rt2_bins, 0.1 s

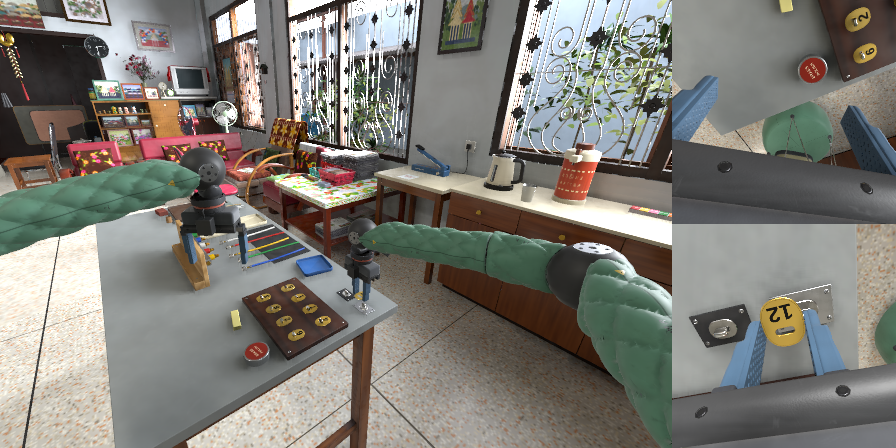R 934 -69 44, -1 0 -100, -79 -61 1, 35. L 764 281 268, 0 0 -100, 0 -100 0, 110. Camera 157 3 617, 92 1 -40, 1 -100 0

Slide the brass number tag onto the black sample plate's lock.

0 137 134 129 128 128 128 192 128 128 128 128 128 128 0
